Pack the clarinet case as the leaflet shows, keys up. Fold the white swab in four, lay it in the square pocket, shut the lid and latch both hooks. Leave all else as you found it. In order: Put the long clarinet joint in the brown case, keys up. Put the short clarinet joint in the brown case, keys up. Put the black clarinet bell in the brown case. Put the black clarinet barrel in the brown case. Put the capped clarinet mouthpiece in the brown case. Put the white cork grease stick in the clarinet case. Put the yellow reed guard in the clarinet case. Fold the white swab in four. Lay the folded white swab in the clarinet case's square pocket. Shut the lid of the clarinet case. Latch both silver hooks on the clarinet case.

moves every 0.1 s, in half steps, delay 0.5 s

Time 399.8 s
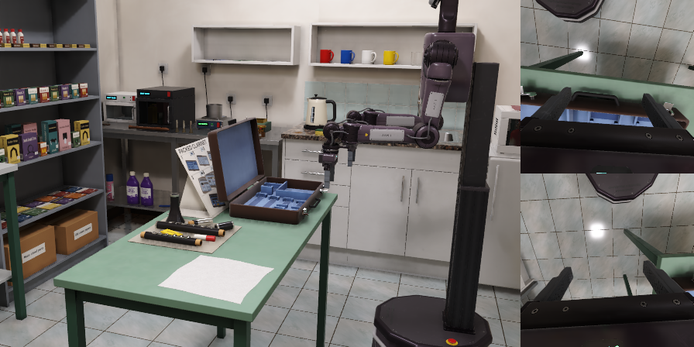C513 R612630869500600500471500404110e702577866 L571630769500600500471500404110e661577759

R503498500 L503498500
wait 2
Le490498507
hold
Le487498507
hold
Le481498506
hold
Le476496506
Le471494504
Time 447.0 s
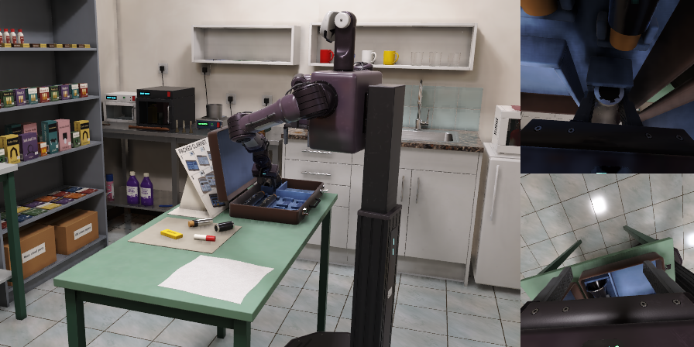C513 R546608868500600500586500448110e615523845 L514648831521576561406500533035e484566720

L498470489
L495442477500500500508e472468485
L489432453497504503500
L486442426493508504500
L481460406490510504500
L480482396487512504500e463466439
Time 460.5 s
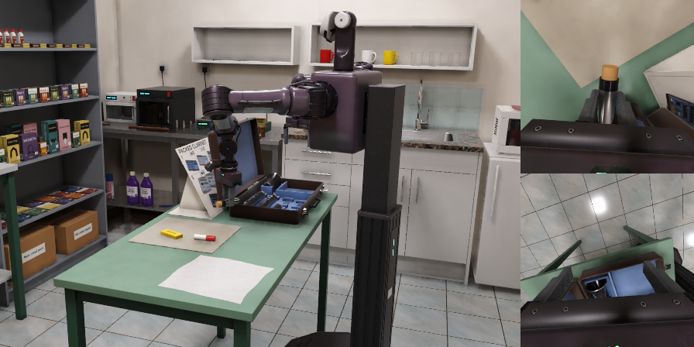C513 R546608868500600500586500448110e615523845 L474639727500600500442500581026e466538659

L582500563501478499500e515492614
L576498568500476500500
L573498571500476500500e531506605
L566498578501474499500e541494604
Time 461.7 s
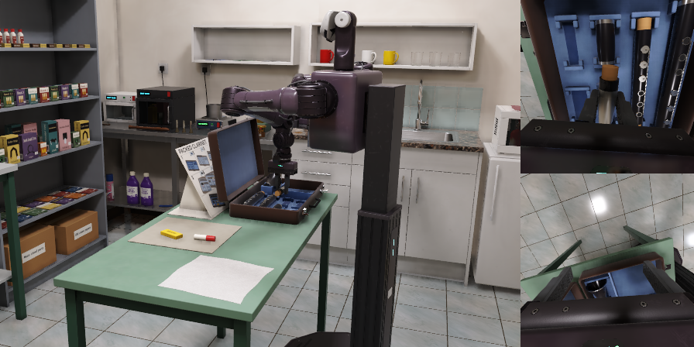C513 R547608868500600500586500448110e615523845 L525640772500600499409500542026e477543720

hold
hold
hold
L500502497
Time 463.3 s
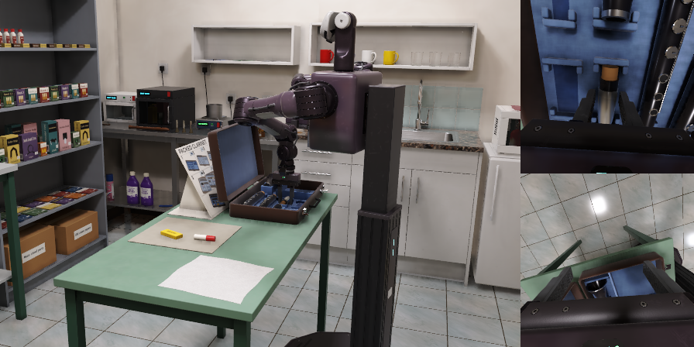C513 R547608868500600500586500448110e615523845 L528655783499600499406500533036e488553731

L482428468500512500500
L466432445500520500500e454448456
L451448429500528500500
L444464418500532500500
L440480414500534500500
L440488414500534500500
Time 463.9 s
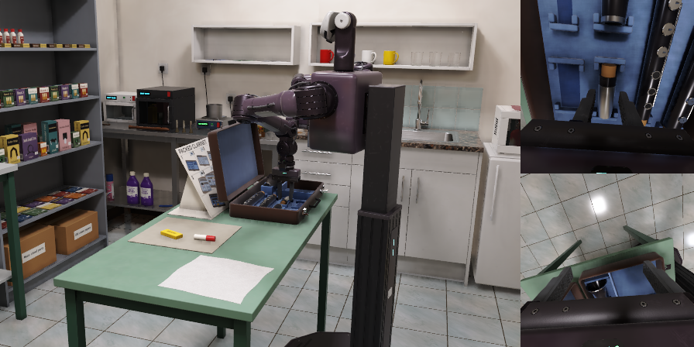C513 R546608868500600500586500448110e615523845 L528648782499600499406500535036e486549730

L440496411499534499500e464474408
L440498411499534499500e474472410
L440498411499534501500
L439498412500534500500
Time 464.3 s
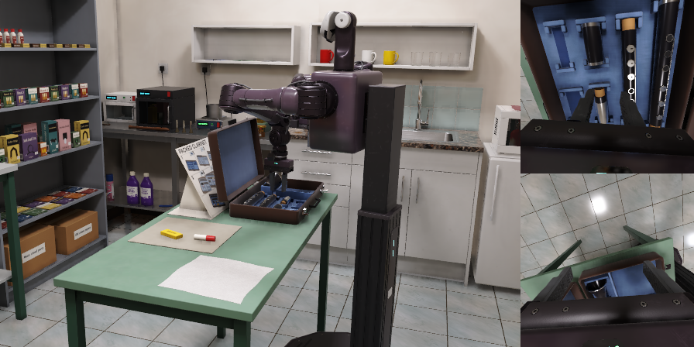C513 R546608868500600500586500448110e615522845 L518637768499600500415499552040e474540716

L440500411500536500500
L441500413500536500500
L440500414500534500500
L439500412500534500500e522506391
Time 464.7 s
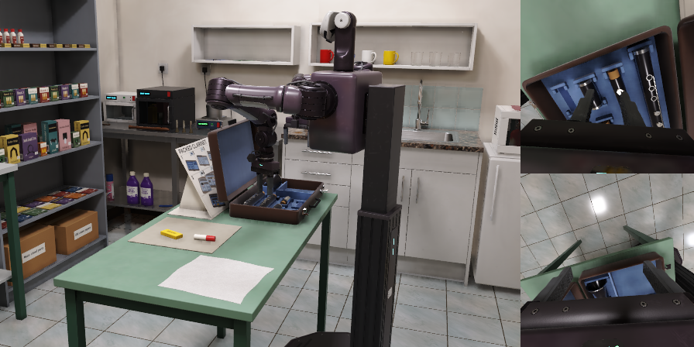C513 R546608868500600500586500448110e615523845 L504635749500600500431500573040e466534695

L437498411499536501500e530510391
L440498411499536501500e537514398
L440500411500536500500e545518401
L440502411500536500500
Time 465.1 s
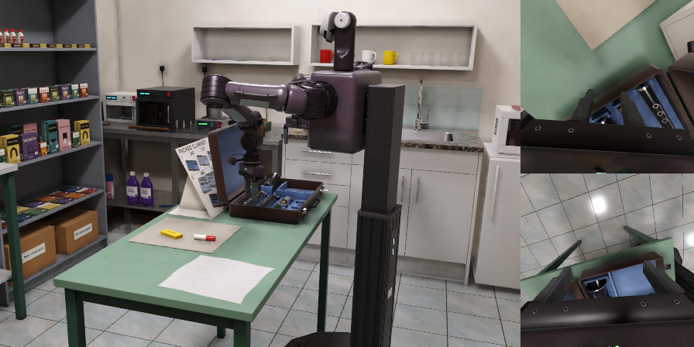C513 R546608868500600500586500448110e615523845 L490635730500600500453500588040e464530671

L440502411500536500500
L439502415499534501500
L443508420499532501500
L449508427500530500500
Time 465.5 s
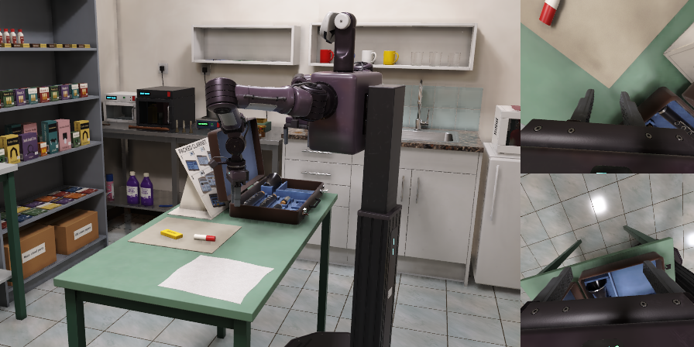C513 R546608868500600500586500448110e615523845 L476635712500600500478500597040e471532646

L463506442500524500500
L475504461500516503500
L488502481499508501500
L497500494500504500500
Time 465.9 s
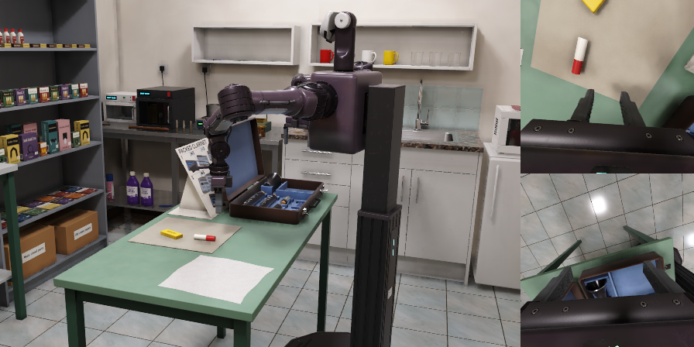C513 R546608868500600500586500448110e615523845 L463636692500600500504500600040e482535628

hold
hold
hold
hold
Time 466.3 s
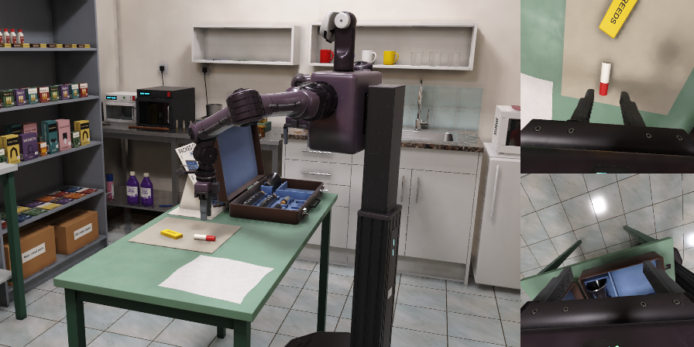C513 R546608868500600500586500448110e615523845 L454637680500600500522500598040e488538622

hold
L503500500
hold
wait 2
L501534499
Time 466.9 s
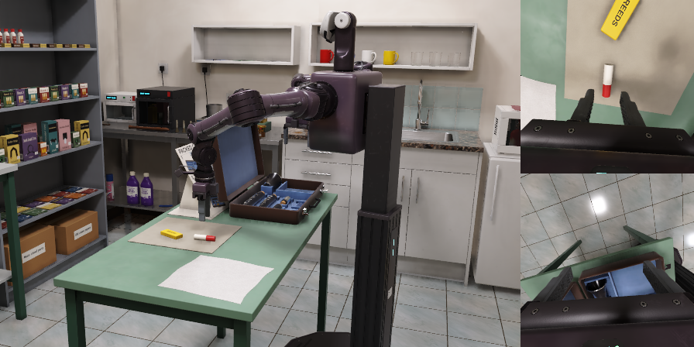C513 R546608868500600500586500448110e615523845 L453638679500600500523500597040e488538622

Re496498501 L501570499500502500500e475514523
L501574499
L501560499500500500474
L500542500
L501528499
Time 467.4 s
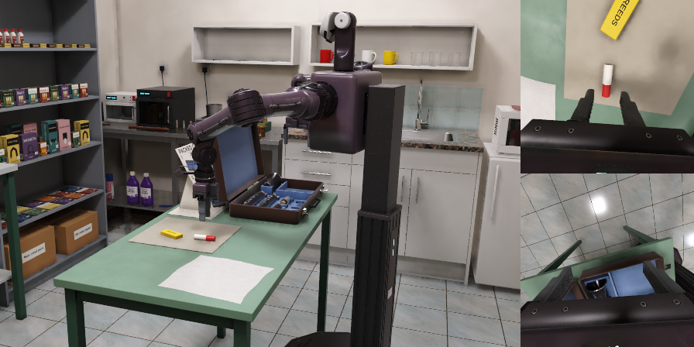C513 R546608868500600500586500448110e615523845 L453638680500600500523500597040e488538622

L503514497
hold
hold
hold
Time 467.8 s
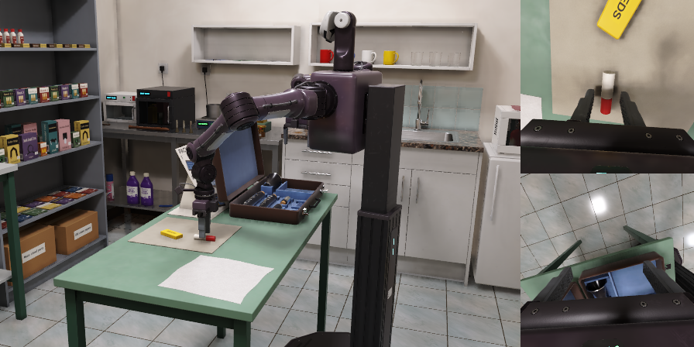C513 R546608868500600500586500448110e615523845 L453654679500600500524500597040e484540626

hold
hold
L504470502
L510440507500496500500
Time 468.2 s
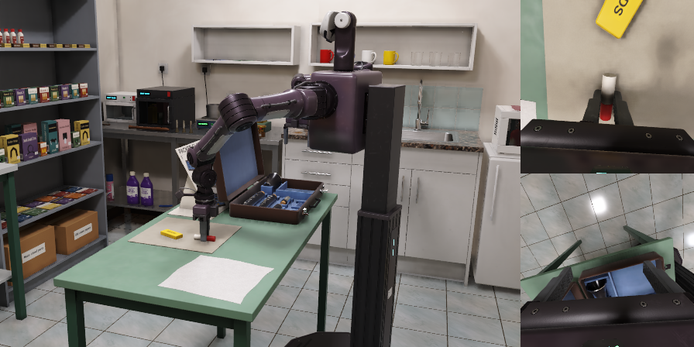C513 R546608868500600500586500448110e615523845 L453656679500600500524500597018e482541628

L527424521500486500500
L548424537500474500500
L562438549500468500500
L567454555500466500500
L568474560499464499500
L570488558499462499500
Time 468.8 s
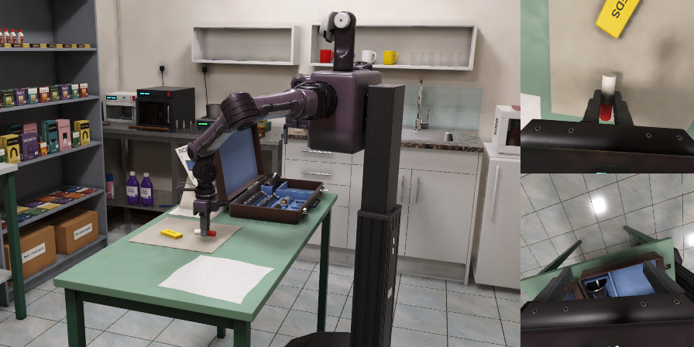C513 R546608868500600500586500448110e615523845 L454650680500600500523500597018e484540625

L568496557500462500500
L570498555501462499500
L570500555501462499500e453498565
L570500555500464500500e453502579
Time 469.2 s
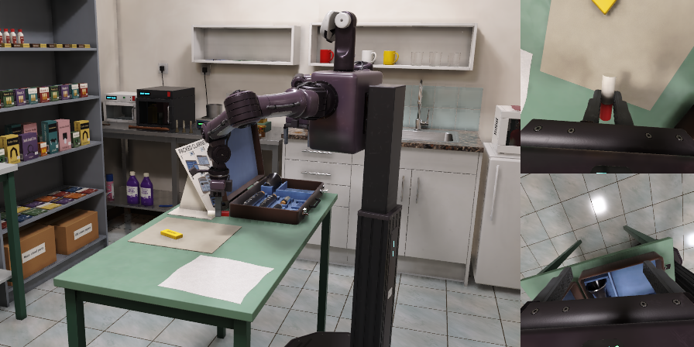C513 R547608868500600500586500448110e615523845 L468636692499600500497500600018e483539627

L570498558500464500500e454508586
L570500558501462499500e462512592
L568500557501462499500e467502603
Re494496500 L570500555500462500500e475496615
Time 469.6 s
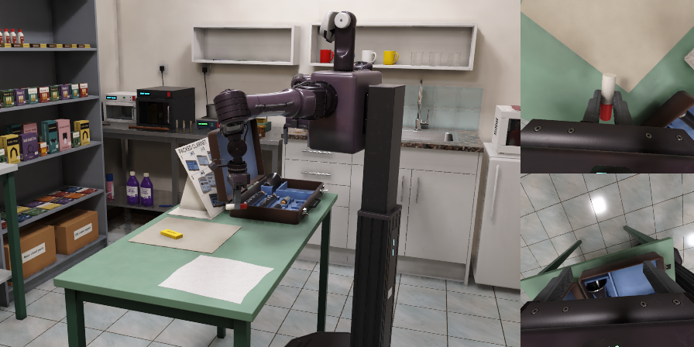C513 R546608868500600500586500448110e615523845 L483635705500600500469500595018e474539639

L568498554500462500500e485490622
L568498557500462500500e493488626
L570502555500462500500e504492626
L568504557503462500500e515494620
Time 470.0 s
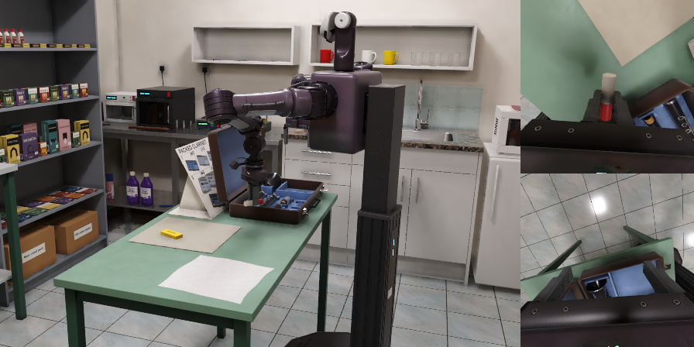C513 R546608868500600500586500448110e615524845 L498635718500600500444500583018e466540660

L570516555501462499500e526512609
L567530552500464500500e530536598
L556542543500470500500
L544552533501476499500
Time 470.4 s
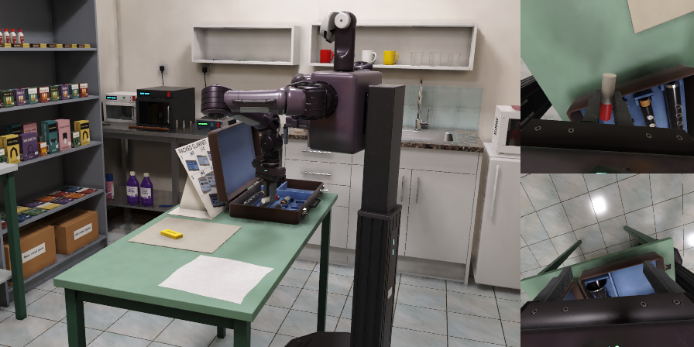C513 R547608868500600500586500448110e615523845 L511635729500600499425500567018e464539681

L523546517503486500500
L506536503
L500520497
hold
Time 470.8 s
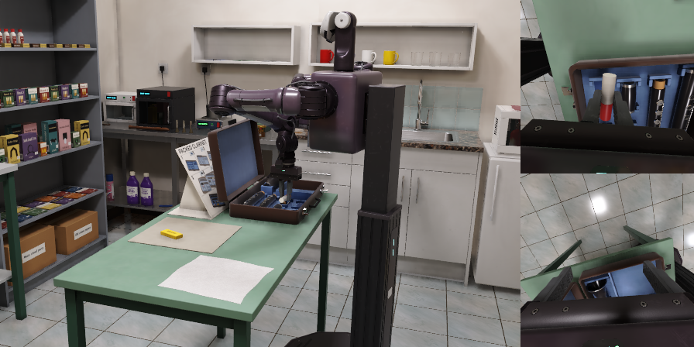C513 R547608868500600500586500448110e615523845 L528640743500600499409500541018e471545710

L500498497500500500500
hold
hold
L500502497
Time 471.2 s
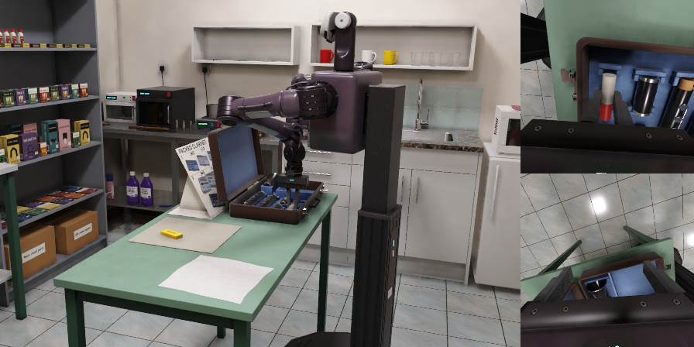C513 R547608868500600500586500448110e615523845 L532649746499600500405500533018e474551713

L499508499
L500514497
L500516497500500500510
L501516499
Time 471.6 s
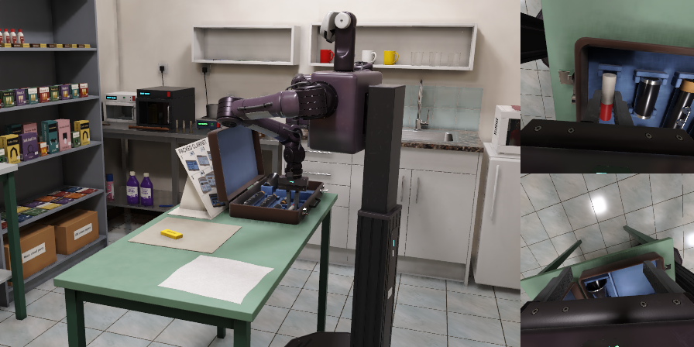C513 R547608868500600500586500448110e615523845 L533650746500600500405500533018e474551713

L501512499
L500506497
hold
hold
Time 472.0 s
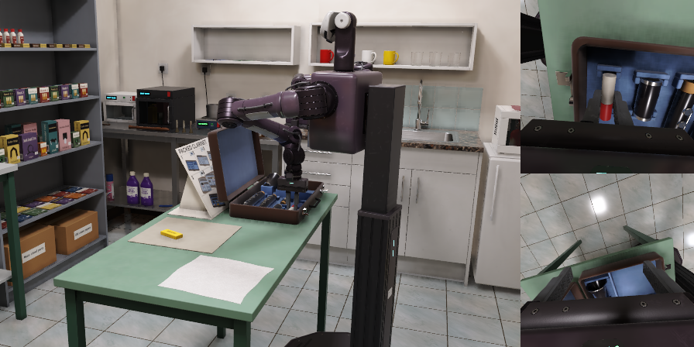C513 R546608868500600500586500448110e615523845 L532652746500600500405500533018e474553713

hold
hold
hold
hold
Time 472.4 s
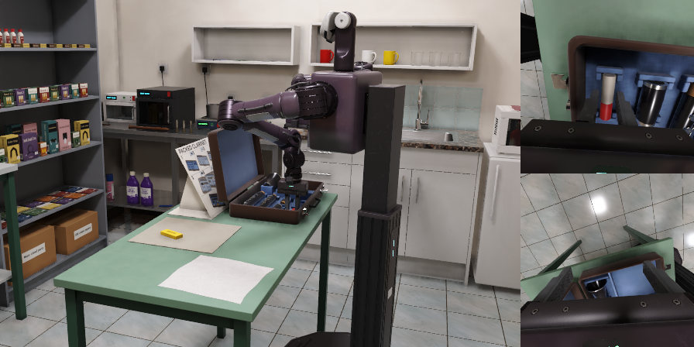C513 R547608868500600500586500448110e615523845 L532654746500600500405500533028e475554713

hold
L502500496
hold
L500500497
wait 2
L499468496
L493438493500504500528
L470428482500516500500e474438469
L446434468500528500500
L432450462500534500500
L430468459500538500500
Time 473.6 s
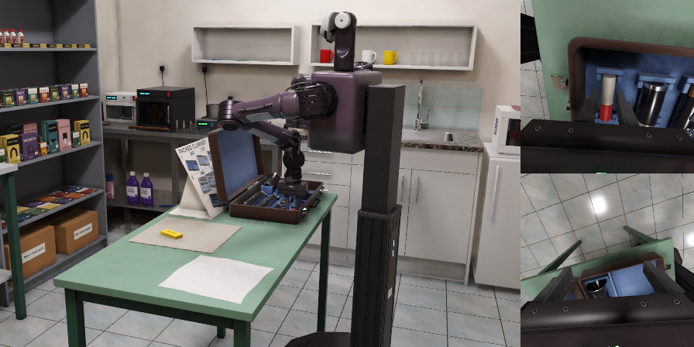C513 R546608868500600500586500448110e615523845 L532654746500600500405500533028e474553713

L427480459500538500500
L427488459500538500500
L427494459500538500500
L428498457500538500500e501478421
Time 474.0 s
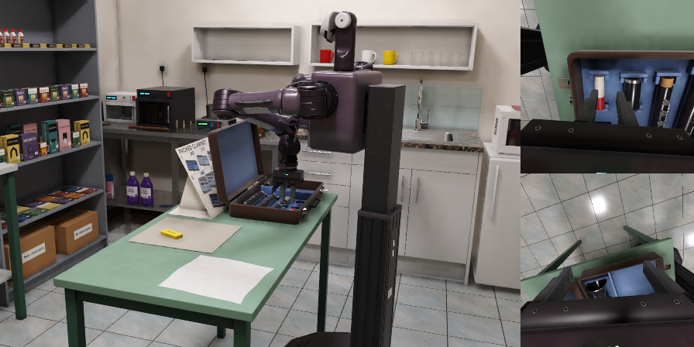C513 R547608868500600500586500448110e615523845 L526640743500600500410500543028e469542706

L427500459500538500500e505478425
L427498459500540500500
L427498459500540500500
L425500457500538500500e514502430
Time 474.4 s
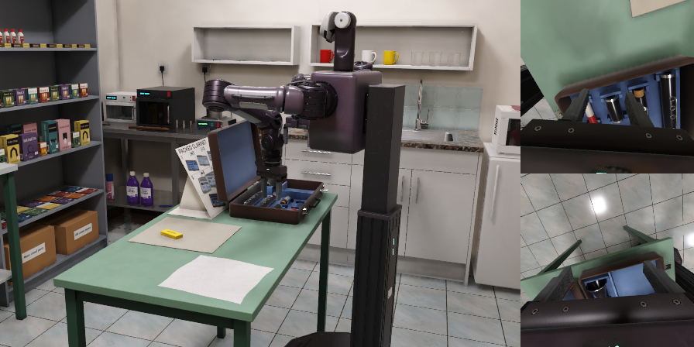C513 R546608868500600500586500448110e615523845 L507635733500600500428500570056e464533680

L428500457499538501500e516512434
L427500459500538503500
L427498459501538501500e518510451
L425498457500540500500e518510451
